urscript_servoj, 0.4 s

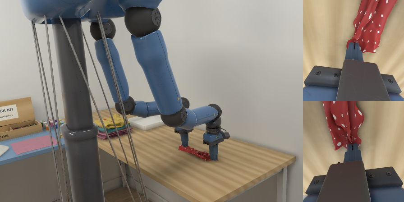R joints -25 16 69 1 -85 -77, 484 -25 813, 0 1 -100, 98 21 0, 2. L joints -2 5 83 0 -88 -80, 467 201 814, 1 0 -100, -99 -13 -1, 2. Torso joints 777. Base. Camera -304 -1041 1368, 42 88 -20, 89 -44 -7
servoj([-0.4336, 0.2754, 1.2039, 0.0120, -1.4761, -1.3465]) # right
rq_move(250) # right
servoj([-0.0365, 0.0911, 1.4497, 0.0020, -1.5317, -1.4020]) # left
rq_move(250) # left
set_torso([0.777])
set_base([0.000, 0.000, 0.0000])

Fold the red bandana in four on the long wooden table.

servoj([-0.4268, 0.2771, 1.1891, 0.0064, -1.4670, -1.3528]) # right
rq_move(254) # right
servoj([-0.0292, 0.0911, 1.4406, -0.0012, -1.5280, -1.4088]) # left
rq_move(255) # left
set_base([0.000, 0.000, 0.0003])
